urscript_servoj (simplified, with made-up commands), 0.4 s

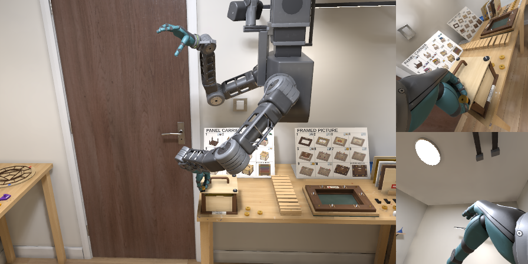R joints 61 7 -34 119 19 -56 50, 503 91 835, 53 77 -34, 48 6 88, 96, tips 15 -12 123, 21 106 124, 4 106 125, -13 107 122. L joints 45 41 -79 94 93 -63 -84, 377 105 148, 2 -1 -100, 54 84 1, 16, tips 15 -31 124, 24 -62 125, 6 -63 125, -10 -43 56. Torso joints 654. Base. Camera 210 1599 992, 11 -93 -35, -99 -11 -3
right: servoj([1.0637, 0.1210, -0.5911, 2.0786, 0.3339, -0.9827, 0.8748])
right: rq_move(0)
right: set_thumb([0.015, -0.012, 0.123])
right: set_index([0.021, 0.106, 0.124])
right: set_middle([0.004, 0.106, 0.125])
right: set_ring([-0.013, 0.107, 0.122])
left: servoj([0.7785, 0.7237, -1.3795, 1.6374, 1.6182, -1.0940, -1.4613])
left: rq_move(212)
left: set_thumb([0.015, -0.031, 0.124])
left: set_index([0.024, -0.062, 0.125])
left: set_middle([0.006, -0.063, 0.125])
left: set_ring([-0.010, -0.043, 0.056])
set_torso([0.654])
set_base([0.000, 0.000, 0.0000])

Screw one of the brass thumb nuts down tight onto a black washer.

right: servoj([1.0599, 0.1221, -0.5917, 2.0812, 0.3331, -0.9816, 0.8750])
left: servoj([0.9403, 0.4608, -1.5401, 1.4061, 1.5994, -1.5635, -2.1316])
left: rq_move(253)
left: set_thumb([0.016, -0.045, 0.120])
left: set_index([0.023, -0.056, 0.123])
left: set_middle([0.006, -0.056, 0.123])
left: set_ring([-0.010, -0.042, 0.056])
set_torso([0.655])
